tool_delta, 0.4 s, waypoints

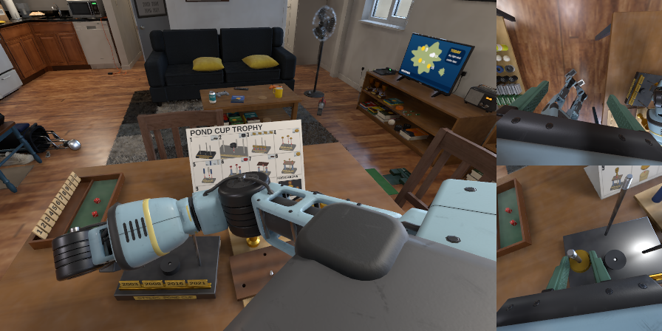R -297 539 373, -1 79 61, 100 0 2, 38. L -351 216 -110, -1 100 -1, 7 1 100, 110. Base. Head -46 37. Camera 1416, 0 60 80, 100 0 0

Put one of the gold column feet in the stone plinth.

R459500549501500499490 L500500501 B500500500 E503501
